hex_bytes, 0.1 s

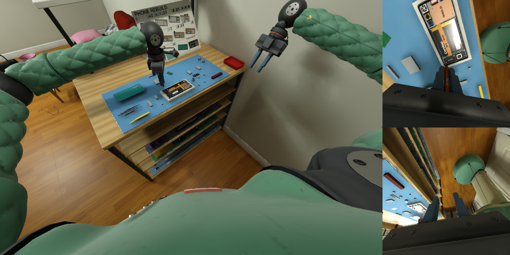R 306 349 574, -40 86 -31, 62 0 -79, 34. L -152 422 562, -1 100 -1, 5 0 -100, 12. Base. Camera 506, 0 83 55, 100 0 0

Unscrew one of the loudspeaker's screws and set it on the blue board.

800800800800800800AFE8008008007FD7FA587FF6800800800
